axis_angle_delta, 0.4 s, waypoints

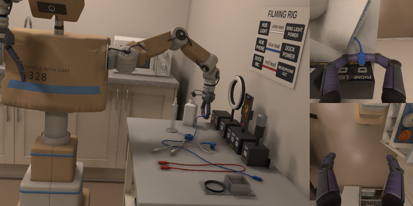R 391 -120 296, 0 0 -100, 0 100 0, 126, tips 0 -74 146, 0 74 147. L -141 721 33, 2 0 -100, -100 0 -2, 10, tips 0 14 129, 0 -13 129. Base. Camera 1444 198 533, -95 15 -26, 13 99 11

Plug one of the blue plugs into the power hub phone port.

right position: 0.0 0.0 0.0
left position: 0.0 0.0 0.0; rotation: 0.63 0.75 0.20 0.1; gripper: 0.0; thumb: 0.0 -1.5 -1.0; index: 0.0 2.4 -1.5
base: 0.0 0.0 0.0
